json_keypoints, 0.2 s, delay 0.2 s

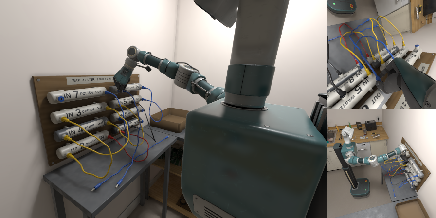R 735 -233 368, 59 -24 -77, -25 85 -46, 1, tips 17 35 124, 16 56 126, 7 45 62, -10 43 56, -22 42 51. Base. Camera 7 312 505, 58 -77 -27, -79 -61 5
{"arm": {"points": [663.8, -203.9, 459.9, 737.5, -241.6, 372.5, 732.3, -223.6, 362.8], "thumb": [16.6, 34.6, 124.4], "index": [16.2, 56.4, 125.8], "middle": [6.6, 45.2, 62.3], "ring": [-10.5, 42.9, 55.6], "little": [-22.0, 42.1, 50.8]}, "base": [0.0, 0.0, 0.000]}

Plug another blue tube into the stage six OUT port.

{"arm": {"points": [669.2, -203.3, 459.0, 742.9, -240.6, 371.4, 737.9, -223.5, 362.2], "thumb": [18.6, 68.6, 108.4], "index": [22.9, 21.5, 105.8], "ring": [-10.7, 43.1, 56.0], "little": [-21.5, 41.6, 51.6]}, "base": [0.2, 0.0, 0.000]}
